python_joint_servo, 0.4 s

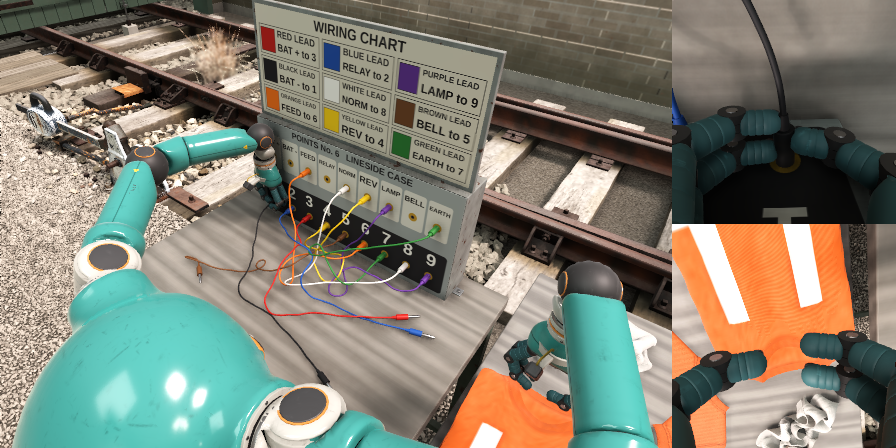R joints 104 112 -67 108 110 -98 -56, 395 -448 1034, -1 0 -100, 18 98 0, 21, tips 0 -20 129, 12 18 131, -12 19 130. L joints 102 71 -79 67 -83 80 104, 628 386 897, 10 0 -100, 9 100 1, 5, tips 0 12 128, 12 -9 130, -12 -11 131. Torso joints 413. Base. Camera -148 -447 1705, 63 48 -62, 62 -79 1
right.servo_j([1.810, 1.950, -1.166, 1.887, 1.928, -1.718, -0.973])
right.gripper.move(0.021)
right.move_thumb(0.000, -0.020, 0.129)
right.move_index(0.012, 0.018, 0.131)
right.move_middle(-0.012, 0.019, 0.130)
left.servo_j([1.788, 1.241, -1.383, 1.173, -1.452, 1.401, 1.815])
left.gripper.move(0.005)
left.move_thumb(0.000, 0.012, 0.128)
left.move_index(0.012, -0.009, 0.130)
left.move_middle(-0.012, -0.011, 0.131)
torso.move(0.413)
base.move(0.000, 0.000, 0.000)

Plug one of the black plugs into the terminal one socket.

right.move_thumb(0.000, -0.020, 0.130)
right.move_index(0.012, 0.019, 0.131)
right.move_middle(-0.012, 0.019, 0.131)
left.servo_j([1.787, 1.245, -1.383, 1.182, -1.453, 1.399, 1.820])
left.gripper.move(0.023)
left.move_thumb(0.000, 0.021, 0.130)
left.move_index(0.012, -0.020, 0.131)
left.move_middle(-0.012, -0.020, 0.131)
